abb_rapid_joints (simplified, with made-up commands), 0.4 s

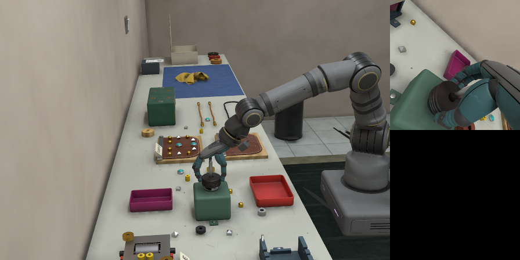R joints -62 26 -49 96 4 34 27, 547 156 112, 0 0 -100, 99 -14 0, 48, tips 13 9 105, 20 70 106, 6 70 105. Torso joints 458. Base. Camera 544 1305 691, 3 -93 -35, -100 -2 -4
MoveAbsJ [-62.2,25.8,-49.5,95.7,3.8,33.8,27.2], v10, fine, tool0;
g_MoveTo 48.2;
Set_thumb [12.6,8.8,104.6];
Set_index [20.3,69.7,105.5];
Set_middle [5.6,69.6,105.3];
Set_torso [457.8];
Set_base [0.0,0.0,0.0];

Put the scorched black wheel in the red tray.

MoveAbsJ [-62.8,24.7,-50.1,94.4,3.0,36.0,27.3], v30, fine, tool0;
g_MoveTo 32.3;
Set_thumb [13.7,26.6,102.6];
Set_index [19.0,60.5,104.5];
Set_middle [5.1,58.4,103.2];
